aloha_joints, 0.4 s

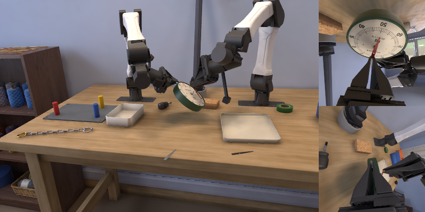R joints 26 13 109 71 29 4, 213 -59 145, -47 74 -47, 2 54 84, 6. L joints 31 -8 125 40 26 -87, 249 29 136, -32 -86 -40, 82 -46 35, 7. Camera 1238 168 429, -90 -26 -35, -26 96 -6
[0.542, -0.132, 2.173, 0.696, 0.446, -1.515, 0.09, 0.450, 0.220, 1.901, 1.231, 0.505, 0.073, 0.08]

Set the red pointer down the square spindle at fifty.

[0.555, -0.139, 2.184, 0.644, 0.454, -1.474, 0.00, 0.450, 0.220, 1.901, 1.231, 0.505, 0.073, 0.00]
